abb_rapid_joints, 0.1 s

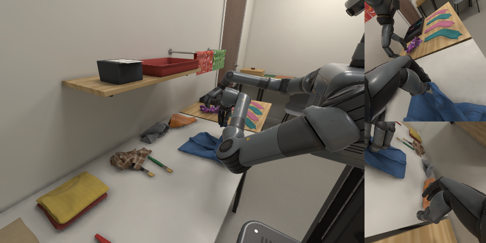R joints 29 65 -21 89 93 -65 -44, 617 -362 918, 9 -1 -100, 57 82 4, 40, tips 17 19 123, 26 75 124, 6 76 125, -15 75 121. L joints 47 13 -59 102 39 -72 17, 462 -185 900, -1 1 -100, -43 90 1, 0, tips 13 -37 124, 24 -49 125, 6 -53 126, -13 -47 121. Torso joints 644. Base. Camera 232 672 1317, 47 -77 -43, -85 -53 2
T_ROB_R: MoveAbsJ [29.0,65.4,-20.8,89.1,92.6,-65.0,-43.6], vmax, fine, tool0;
T_ROB_R: g_MoveTo 40.2;
T_ROB_R: Set_thumb [17.1,18.5,123.4];
T_ROB_R: Set_index [26.1,74.8,124.5];
T_ROB_R: Set_middle [5.6,75.6,124.6];
T_ROB_R: Set_ring [-15.1,75.2,121.3];
T_ROB_L: MoveAbsJ [47.1,12.5,-59.1,102.5,38.6,-72.1,17.4], vmax, fine, tool0;
T_ROB_L: g_MoveTo 0.0;
T_ROB_L: Set_thumb [13.5,-36.5,123.5];
T_ROB_L: Set_index [23.7,-49.4,124.6];
T_ROB_L: Set_middle [5.6,-53.0,126.5];
T_ROB_L: Set_ring [-12.6,-47.4,121.3];
Set_torso [643.6];
Set_base [0.0,0.0,0.0];

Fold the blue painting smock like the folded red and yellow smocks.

T_ROB_R: MoveAbsJ [28.9,65.4,-20.6,88.9,92.9,-65.2,-44.2], vmax, fine, tool0;
T_ROB_R: g_MoveTo 39.9;
T_ROB_R: Set_thumb [17.0,18.8,123.4];
T_ROB_R: Set_index [26.4,75.5,124.6];
T_ROB_R: Set_middle [5.6,76.2,124.4];
T_ROB_R: Set_ring [-15.4,75.4,121.4];
T_ROB_L: MoveAbsJ [47.1,12.2,-59.9,101.7,38.4,-71.1,17.5], vmax, fine, tool0;
T_ROB_L: Set_thumb [23.4,-77.8,99.7];
T_ROB_L: Set_index [21.8,-24.7,111.0];
T_ROB_L: Set_middle [5.6,-37.4,117.5];
T_ROB_L: Set_ring [-12.1,-47.4,121.2];
Set_torso [644.5];
Set_base [0.1,0.0,0.0];
